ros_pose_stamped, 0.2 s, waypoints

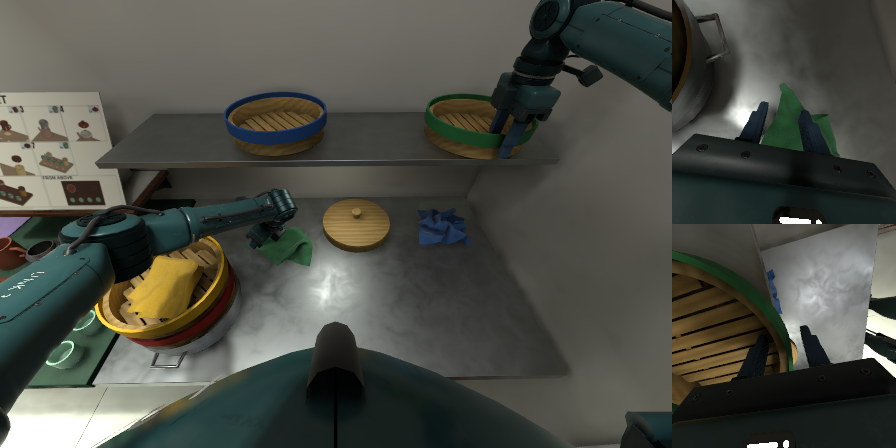R 587 -337 356, 0 -1 -100, -100 -1 0, 45. L 588 224 59, 25 48 -84, 89 -46 1, 43. Base. Head 0 46. Camera 110 0 612, 70 0 -72, 0 -100 0
right_pose: {position: {x: 0.5867, y: -0.3375, z: 0.3560}, orientation: {x: 0.711, y: -0.703, z: 0.002, w: 0.003}}
right_gripper: {position: 0.0448}
left_pose: {position: {x: 0.5883, y: 0.2244, z: 0.0590}, orientation: {x: -0.819, y: -0.500, z: -0.242, w: 0.144}}
left_gripper: {position: 0.0435}
base: {forward: 0.0000, left: 0.0000, turn_left: 0.000}
head: {pan: -0.001, tilt: 0.800}

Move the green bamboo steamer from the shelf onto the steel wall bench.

right_pose: {position: {x: 0.5867, y: -0.3375, z: 0.3543}, orientation: {x: 0.711, y: -0.704, z: 0.002, w: 0.002}}
base: {forward: 0.0001, left: 0.0000, turn_left: 0.000}
head: {pan: 0.002, tilt: 0.798}
